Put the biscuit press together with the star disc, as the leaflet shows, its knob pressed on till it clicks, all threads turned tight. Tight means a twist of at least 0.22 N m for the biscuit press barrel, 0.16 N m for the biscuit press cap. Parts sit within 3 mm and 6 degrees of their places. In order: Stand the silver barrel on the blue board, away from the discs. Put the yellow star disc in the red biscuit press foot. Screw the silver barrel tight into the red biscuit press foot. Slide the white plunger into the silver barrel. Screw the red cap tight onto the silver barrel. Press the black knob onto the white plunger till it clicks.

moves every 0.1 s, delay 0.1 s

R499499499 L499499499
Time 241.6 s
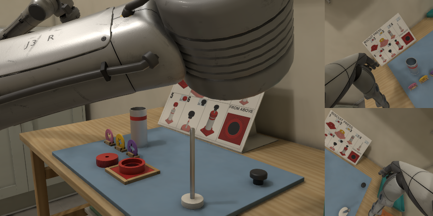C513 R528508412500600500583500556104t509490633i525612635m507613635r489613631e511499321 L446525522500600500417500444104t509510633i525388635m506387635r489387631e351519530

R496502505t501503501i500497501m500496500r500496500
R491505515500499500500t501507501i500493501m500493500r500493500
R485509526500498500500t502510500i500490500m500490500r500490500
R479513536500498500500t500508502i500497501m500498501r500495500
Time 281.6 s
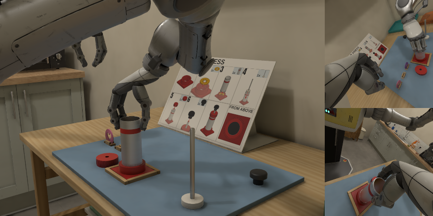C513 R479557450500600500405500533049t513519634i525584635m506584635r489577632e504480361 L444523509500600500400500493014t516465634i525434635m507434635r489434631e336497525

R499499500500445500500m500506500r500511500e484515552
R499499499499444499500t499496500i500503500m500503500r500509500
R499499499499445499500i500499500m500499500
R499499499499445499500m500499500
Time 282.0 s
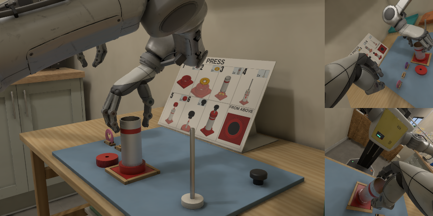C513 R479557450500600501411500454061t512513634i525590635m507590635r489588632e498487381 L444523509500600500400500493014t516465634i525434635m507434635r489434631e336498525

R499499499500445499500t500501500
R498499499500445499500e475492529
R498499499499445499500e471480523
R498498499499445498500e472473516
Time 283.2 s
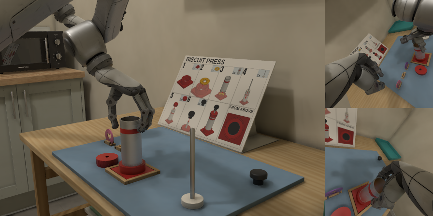C513 R479557450500600499597500478059t513513634i525588635m507589635r489589632e482467388 L444523509500600500400500493014t516465634i525434635m507434635r489434631e336498525

R499499498501446500500
R499499498501445500500
R500499497501449500500e526509453
R500499497501468500500
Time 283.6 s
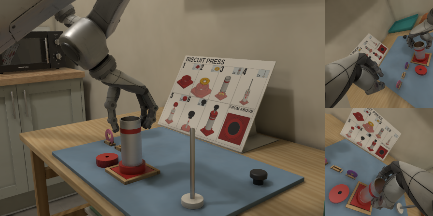C513 R479557450501600499583500555059t513513634i525588635m507589635r489589632e492466370 L444523509500600500400500493014t516465634i525434635m507434635r489434631e336498525

R500498498501488501500
R499499500
hold
hold
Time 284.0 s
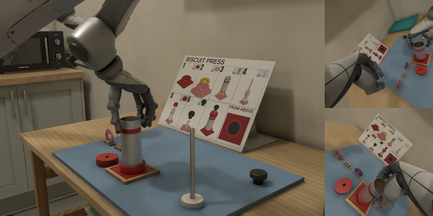C513 R479557450501600500571500570059t513513634i525588635m507589635r489589632e496468362 L444523509500600500400500493014t516465634i525434635m507434635r489434631e336498525

hold
R500499497 L500499498
R500500497
hold
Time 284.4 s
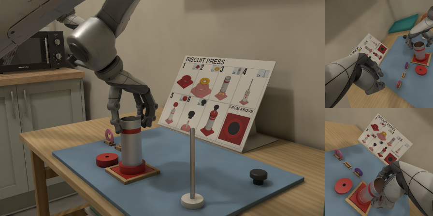C513 R479557450500600500571500570059t513513634i525588635m507589635r489589632e496468362 L445523509500600500400500493014t516465634i525434635m507434635r489434631e336498525

hold
R500499499
hold
R500499499500501500500t501503500i500496500m500496500r500496500
R500499499500503500500t501507500i500493500m500493500r500493500
R499499498500507500500t502510500i500490500m500490500r500490500
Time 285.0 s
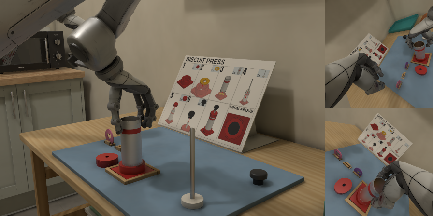C513 R479557450500600500572500569055t513515634i525586635m506587635r489587632e496468362 L444523509500600500400500493014t516465634i525434635m507434635r489434631e336498525

R499499498500512500500t502511501m500489500
R499500499500524500500t500505499i499497499m500499499
R499500500500540500500t501516497i498491498m500498498e480495539
R499500500500551500500t502527493i498486497m500495497
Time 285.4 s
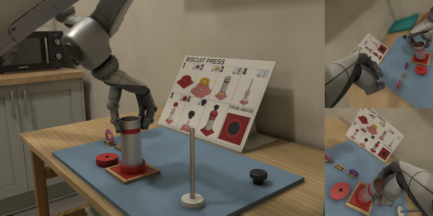C513 R479557450499600500588500547046t513519634i525582635m507582636r489579632e494467367 L444523509500600500400500493014t516465634i525434635m507434635r489434631e336498525

R499500500499555499500t502526493i498485497m500493498
R500500499499555499500t502527493i498482496m500490498r500498500
R501500499500555499500t502527493i498481496r500497500e483513537
R501500499500555500500t502526493
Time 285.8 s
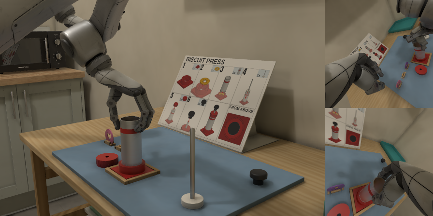C513 R478557450500600500595500469044t514522634i525582635m506582635r489578632e485468385 L444523509500600500400500493014t516465634i525434635m507434635r489434631e336498525

R501499499499555500500t502527493
R501500499499555500500t502527493e495520522
R501500499500555500500t502527493e495515517
R501500499500555500500t502527493
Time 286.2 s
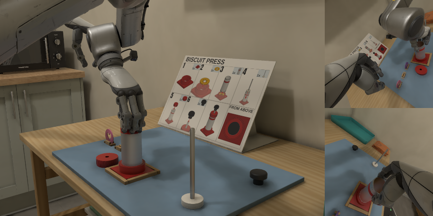C513 R479557450499600500543500410044t514521634i525582635m506581635r489576632e481475396 L445523509500600500400500493014t516465634i525434635m507434635r489434631e336498525

R501500498500555500500t502527493
R502500498500555500500t501527493e516520495
R502500498500555500500t501527493
R501500498500555500500t501527493
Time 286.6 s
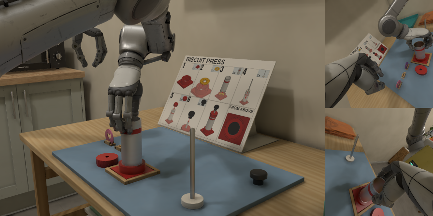C513 R479557451500600500464500407044t514521634i525582635m506581635r489576632e485481396 L445523509500600500400500493014t516465634i525434635m507434635r489434631e336498525

R501500497500556501500t501527493
R501500497501556501500t501527493
R501500497501555501500t501527493
R501500497501555501500t501527493
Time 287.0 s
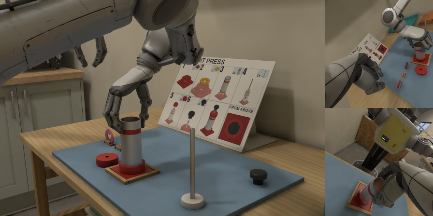C513 R479557450501600500408501461044t514521634i525582635m506581635r489576632e495484385 L445523509500600500400500493014t516465634i525434635m507434635r489434631e336498525

R501500497501556501500t501528493
R500500497501556500500t501528493
R500500497501556500500t501527493e504479456
R500499497501543501500t501527493
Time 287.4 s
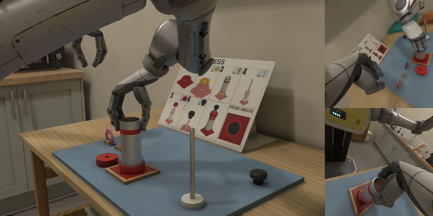C513 R479557450501600499409501541044t514521634i525582635m506581635r489576632e502479365 L444523509500600500400500493014t516465634i525434635m507434635r489434631e336498525

R500499497501522501500t501527493
Rt501527493
Rt501527493
Rt500527493
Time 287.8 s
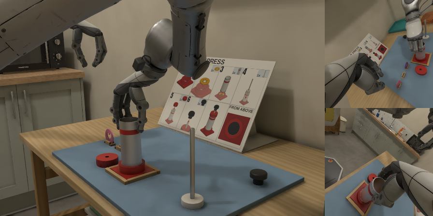C513 R479557450500600500424500565044t514521634i525582635m506581635r489576632e501473357 L444523509500600500400500493014t516465634i525434635m507434635r489434631e336498525

R500499498501499500500t500514497i499491499m500495499
R500499498501498500500t500501500i500499500m500499500
R500500498500494500500t500499500i500501500m500501500r500501500
R500500498500488500500
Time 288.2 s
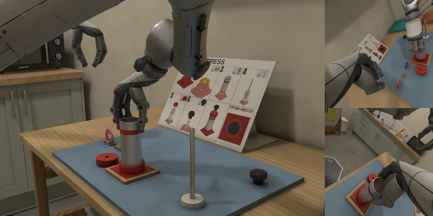C513 R479557450500600501423500564046t514520634i525583635m506582635r489576632e501474356 L444523509500600500400500493014t516465634i525434635m507434635r489434631e336498525

R500500499500475500500t500499500i500501500m500501500r500502500
R500500499500459499500m500501500r500502500
R500500500500449499500t499495500i500505500m500505500r500506500
R499499500500446500500t499494500i500507500m500508500r500510500e488517551
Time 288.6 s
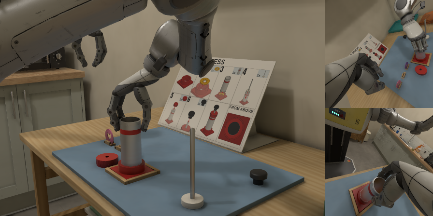C513 R480557450500600501403500523049t513519634i525585635m506584635r489578632e502479364 L444523509500600500400500493014t516465634i525434635m507434635r489434631e336498525

R499499500499445500500i499507500m500506500r500510500
R499499499499444499500i500502500m500502500
R499499499499445499500i500498500m500498500
R498499499499445499500i500497500
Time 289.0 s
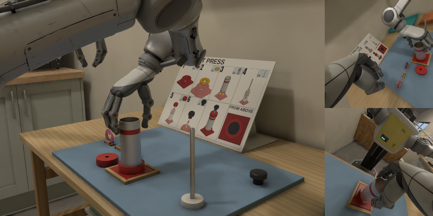C513 R479558450499600501416500445061t512513634i525591635m506590635r489588632e496485383 L444523509500600500400500493014t516465634i525434635m507434635r489434631e336498525

R498499499499445499500e473495533
R498499500500445499500
R499498499500445499500
R499499499500445499500
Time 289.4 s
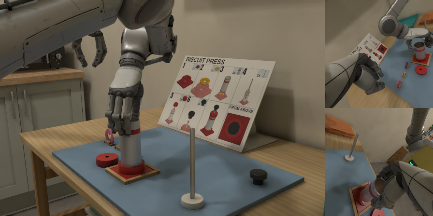C513 R479558450499600501482500402060t512513634i525589635m506588635r489589632e487483396 L444523509500600500400500493014t516465634i525434635m507434635r489434631e336498525

R499499498500445499500t500501500e484478503
R499499498500445499500
R499498498500445499500
R499498499500444499500
